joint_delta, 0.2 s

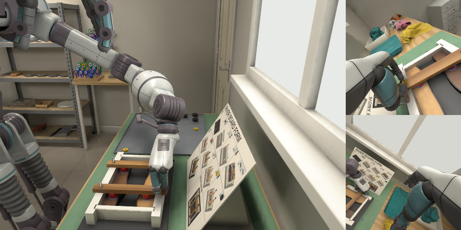R joints 74 94 -43 125 -96 76 -146, 497 -461 532, 0 0 -100, 100 0 0, 119, tips 21 -14 152, 30 130 154, 6 130 155. L joints 69 8 -81 73 80 -52 -33, 626 -257 78, 0 -1 -100, 0 100 -1, 6, tips 25 -38 133, 27 -74 135, 9 -56 79. Torso joints 560. Base. Camera 699 -873 561, -5 93 -36, 100 5 -1

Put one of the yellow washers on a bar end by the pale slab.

R501500501500500500500500t500500500 L499500500499500502498501t500501500i500499500m500500500 B500500500
